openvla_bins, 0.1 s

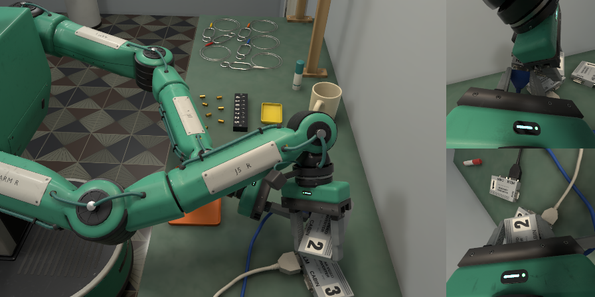R 167 177 683, 9 99 13, -72 -3 69, 65. L 159 111 752, 94 32 -12, -34 81 -48, 39. Camera 696, 1 -73 -68

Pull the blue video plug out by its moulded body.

130 127 127 125 124 124 127 127 128 129 128 128 128 1
